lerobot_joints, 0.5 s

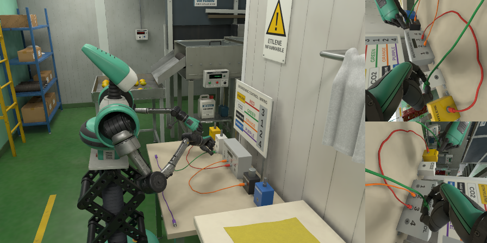R joints 29 20 -40 110 13 -58 -37, 549 -24 130, 70 -21 -68, 32 95 3, 3, tips 18 34 107, 19 59 108, 6 45 63, -10 42 56, -22 41 51. L joints 21 59 -25 111 54 -41 -56, 553 267 129, 68 27 -68, -31 95 7, 3, tips 19 -33 107, 18 -58 108, 7 -45 63, -10 -43 56, -22 -41 51. Torso joints 290. Base. Camera 52 -1427 879, 21 91 -35, 98 -22 -1
{"right_j1.pos": 28.6, "right_j2.pos": 20.4, "right_j3.pos": -39.9, "right_j4.pos": 109.9, "right_j5.pos": 13.0, "right_j6.pos": -58.0, "right_j7.pos": -37.2, "right_grip.pos": 3, "right_thumb_x.pos": 17.6, "right_thumb_y.pos": 33.9, "right_thumb_z.pos": 106.5, "right_index_x.pos": 18.6, "right_index_y.pos": 58.9, "right_index_z.pos": 108.3, "right_middle_x.pos": 6.4, "right_middle_y.pos": 45.3, "right_middle_z.pos": 62.9, "right_ring_x.pos": -10.4, "right_ring_y.pos": 42.3, "right_ring_z.pos": 55.9, "right_little_x.pos": -21.9, "right_little_y.pos": 41.4, "right_little_z.pos": 50.8, "left_j1.pos": 21.2, "left_j2.pos": 59.1, "left_j3.pos": -25.3, "left_j4.pos": 111.4, "left_j5.pos": 54.1, "left_j6.pos": -41.4, "left_j7.pos": -56.1, "left_grip.pos": 3, "left_thumb_x.pos": 19.5, "left_thumb_y.pos": -33.1, "left_thumb_z.pos": 107.1, "left_index_x.pos": 18.3, "left_index_y.pos": -58.0, "left_index_z.pos": 108.1, "left_middle_x.pos": 6.6, "left_middle_y.pos": -44.7, "left_middle_z.pos": 62.7, "left_ring_x.pos": -9.9, "left_ring_y.pos": -42.7, "left_ring_z.pos": 56.1, "left_little_x.pos": -21.8, "left_little_y.pos": -41.3, "left_little_z.pos": 50.8, "t1.pos": 289.7, "forward.pos": 0.0, "left.pos": 0.0, "turn_left.pos": 0.0}

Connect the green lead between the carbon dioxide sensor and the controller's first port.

{"right_j1.pos": 42.7, "right_j2.pos": 11.6, "right_j3.pos": -49.4, "right_j4.pos": 83.9, "right_j5.pos": 34.8, "right_j6.pos": -45.5, "right_j7.pos": -57.6, "right_grip.pos": 0, "right_thumb_x.pos": 20.4, "right_thumb_y.pos": 56.7, "right_thumb_z.pos": 91.2, "right_index_x.pos": 23.0, "right_index_y.pos": 36.9, "right_index_z.pos": 91.7, "right_middle_x.pos": 6.4, "right_middle_y.pos": 45.4, "right_middle_z.pos": 63.0, "right_ring_x.pos": -10.6, "right_ring_y.pos": 42.1, "right_ring_z.pos": 56.0, "right_little_x.pos": -21.1, "right_little_y.pos": 40.6, "right_little_z.pos": 51.3, "left_j1.pos": 32.6, "left_j2.pos": 49.6, "left_j3.pos": -32.9, "left_j4.pos": 90.2, "left_j5.pos": 85.7, "left_j6.pos": -43.8, "left_j7.pos": -98.4, "left_grip.pos": 0, "left_thumb_x.pos": 20.7, "left_thumb_y.pos": -56.8, "left_thumb_z.pos": 90.8, "left_index_x.pos": 23.4, "left_index_y.pos": -37.1, "left_index_z.pos": 92.6, "left_middle_x.pos": 6.6, "left_middle_y.pos": -44.0, "left_middle_z.pos": 63.3, "left_ring_x.pos": -10.3, "left_ring_y.pos": -42.3, "left_ring_z.pos": 56.1, "left_little_x.pos": -21.1, "left_little_y.pos": -40.6, "left_little_z.pos": 51.4, "t1.pos": 289.7, "forward.pos": 0.1, "left.pos": 0.0, "turn_left.pos": 0.0}
